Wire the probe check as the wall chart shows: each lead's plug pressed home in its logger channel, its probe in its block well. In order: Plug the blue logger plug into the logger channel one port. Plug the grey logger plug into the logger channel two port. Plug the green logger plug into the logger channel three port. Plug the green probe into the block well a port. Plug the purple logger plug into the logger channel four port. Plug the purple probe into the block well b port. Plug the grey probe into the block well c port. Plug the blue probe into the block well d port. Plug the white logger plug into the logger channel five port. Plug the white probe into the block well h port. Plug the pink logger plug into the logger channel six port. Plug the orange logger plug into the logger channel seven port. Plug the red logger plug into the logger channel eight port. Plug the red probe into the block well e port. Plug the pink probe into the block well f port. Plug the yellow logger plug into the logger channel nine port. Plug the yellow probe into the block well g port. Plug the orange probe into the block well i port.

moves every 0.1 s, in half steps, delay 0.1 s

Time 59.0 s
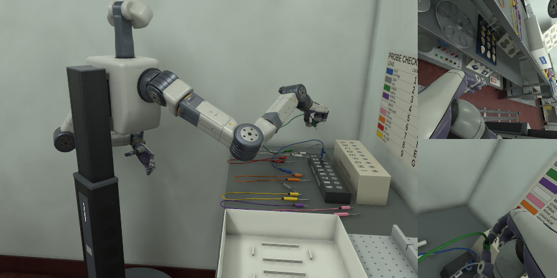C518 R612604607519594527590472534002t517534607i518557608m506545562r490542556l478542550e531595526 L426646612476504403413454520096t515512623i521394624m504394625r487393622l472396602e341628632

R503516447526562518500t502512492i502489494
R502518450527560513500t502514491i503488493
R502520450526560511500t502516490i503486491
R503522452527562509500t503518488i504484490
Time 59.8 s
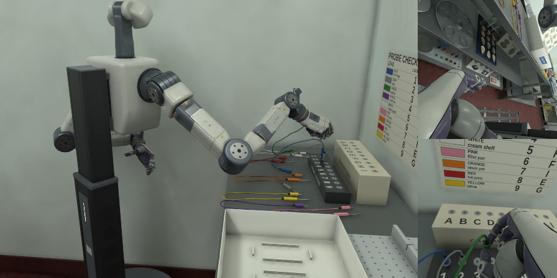C518 R614611588533585540586490450002t517534607i518557608m506545562r490543556l478542550e523608526 L426646612476504403413454520096t515512623i521394624m504394625r487393622l472396602e341628632

R502546473517542504500e485528521
R505556485512528504500e483526517
R506564493508516503500t503517489i503485491e482526514
R506554500503508501500t502512492i502489494m500501499r499501499l500501500e487518510
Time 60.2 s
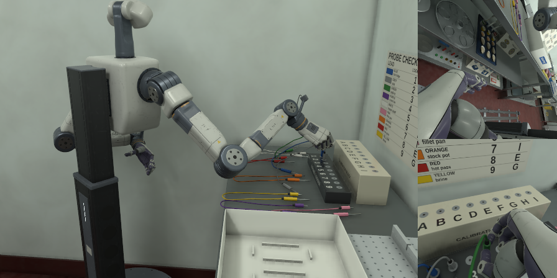C518 R615620583541582540571499430002t517534607i519557609m506545562r490543556l478542550e519614530 L426646612476504403413454520096t515512623i521394624m504394625r487393622l472396602e341628632

R504542500t502510493i502491495
R501526502
R501512502m500500501l500499500
hold
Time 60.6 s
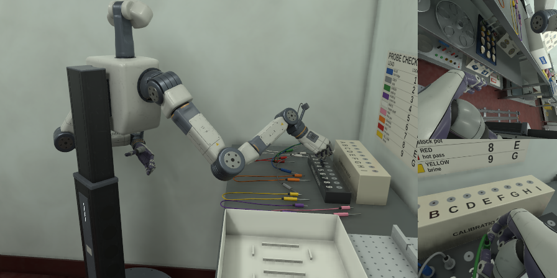C518 R615628583541582540570500428003t518534607i520557609m506546562r489544555l478543550e517617531 L426646612476504403413454520096t515512623i521394624m504394625r487393622l472396602e341628632

Rt501510494m500499501r500499500
hold
R500500500
R505502507
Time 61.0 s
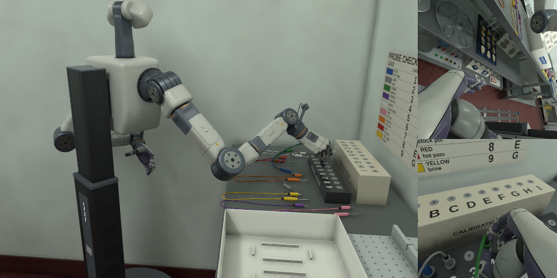C518 R616628583541582540570500428002t518534607i520557609m506545563r490543555l478542550e517617532 L426646612476504403413454520096t515512623i521394624m504394625r487393622l472396602e341628632

R511506513496500501500
R520512524494500500500
R526516533492500501500
R523518532492500501500
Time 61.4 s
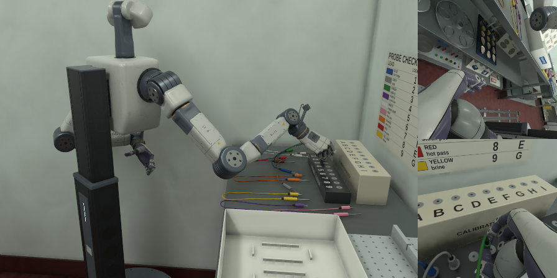C518 R618629586541583537570498428002t518534607i520557609m506545563r490543555l478542550e519616534 L426646612476504403413454520096t515512623i521394624m504394625r487393622l472396602e341628632

R518512523494500500500
R511510511
R503510503
R500514500
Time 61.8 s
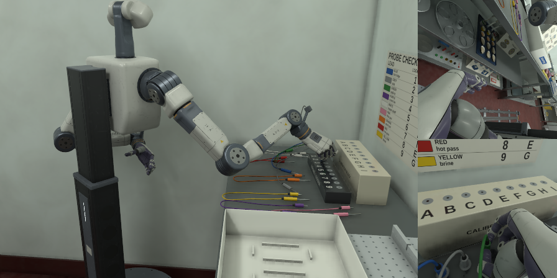C518 R621632590541585534570496428002t517534607i520557609m506545563r490543555l478542550e521616540 L426646612476503403413454520096t515512623i521394624m504394625r487393622l472396602e341628632

R500514500
R500512500
R498512501
R498512501
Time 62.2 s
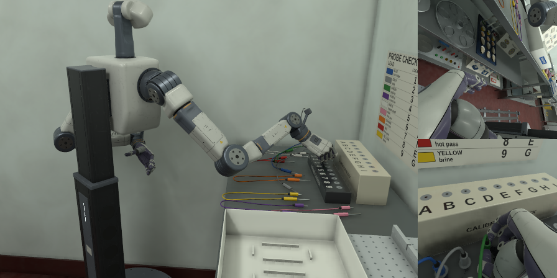C518 R621634590541584535570496428002t517534607i520557609m506545563r490543555l478542550e521617540 L426646612476504403413454520096t515512623i521394624m504394625r487393622l472396602e341628632

R500514500
Rt503512493i501489494l501500501
Rt503514492i501487493
R500508500t503516490i502486491
